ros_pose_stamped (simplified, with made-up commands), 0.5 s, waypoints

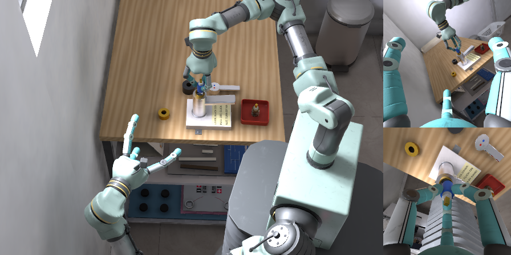R 426 -321 178, 0 -1 -100, -96 -28 0, 19, tips 0 -17 147, 15 9 146, -16 9 147. L 462 41 335, -11 -99 -7, -99 12 -2, 142, tips 0 82 147, 71 -41 147, -71 -41 147. Base. Camera 126 766 1535, 17 -55 -82, -95 -31 1
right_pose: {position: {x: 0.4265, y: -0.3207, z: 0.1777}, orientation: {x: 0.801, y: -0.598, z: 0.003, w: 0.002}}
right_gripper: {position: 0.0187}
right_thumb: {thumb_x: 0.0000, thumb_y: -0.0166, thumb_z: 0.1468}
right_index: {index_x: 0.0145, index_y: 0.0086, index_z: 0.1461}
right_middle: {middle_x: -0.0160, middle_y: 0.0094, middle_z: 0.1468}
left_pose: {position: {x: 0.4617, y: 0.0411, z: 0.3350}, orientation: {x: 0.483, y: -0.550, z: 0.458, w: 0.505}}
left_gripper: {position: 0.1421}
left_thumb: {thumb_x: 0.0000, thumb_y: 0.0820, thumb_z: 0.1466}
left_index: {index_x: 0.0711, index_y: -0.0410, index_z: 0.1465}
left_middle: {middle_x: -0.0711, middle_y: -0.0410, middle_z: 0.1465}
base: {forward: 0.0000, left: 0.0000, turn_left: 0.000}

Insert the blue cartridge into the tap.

right_pose: {position: {x: 0.4274, y: -0.3189, z: 0.1776}, orientation: {x: 0.801, y: -0.599, z: 0.002, w: 0.002}}
right_gripper: {position: 0.0037}
right_thumb: {thumb_x: 0.0000, thumb_y: -0.0043, thumb_z: 0.1414}
right_index: {index_x: 0.0022, index_y: 0.0015, index_z: 0.1398}
right_middle: {middle_x: -0.0009, middle_y: -0.0016, middle_z: 0.1386}
left_pose: {position: {x: 0.4615, y: 0.0411, z: 0.3350}, orientation: {x: 0.482, y: -0.550, z: 0.458, w: 0.505}}
base: {forward: 0.0001, left: 0.0000, turn_left: 0.000}
